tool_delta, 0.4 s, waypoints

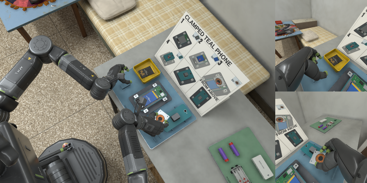R 118 926 232, 40 77 50, 78 0 -63, 25, tips 15 17 125, 15 69 126, 7 44 66, -10 42 59, -22 41 54. L -38 927 451, 62 77 13, 22 -1 -98, 33, tips 15 -14 124, 15 -80 125, 6 -44 74, -10 -40 66, -21 -39 60. Base. Camera 1013, 1 93 37, 100 -1 0

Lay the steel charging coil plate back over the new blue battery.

R539420548482501521485t500509499i501491498m500500500r500500500l500500500 L467424459484501520501t500500500i499499500m500500500r500500500l500500499 B500500500
